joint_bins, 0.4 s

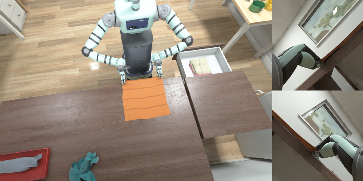R joints 61 62 -75 119 -17 -94 138, 599 -189 809, 87 -1 -49, 49 -1 87, 0, tips 12 33 106, 17 43 106, 2 42 107. L joints 72 50 -85 115 -7 -106 142, 602 111 812, 88 -1 -48, -48 1 -88, 0, tips 12 -31 105, 14 -40 105, 3 -39 106. Torso joints 121. Base. Camera 1089 -127 1756, -39 2 -92, 16 99 -4

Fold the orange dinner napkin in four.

140 139 139 148 165 131 107 0 128 128 128 128 128 128 128 128 128 141 138 138 148 161 129 113 0 128 128 128 128 128 128 128 128 128 128 128 128 128
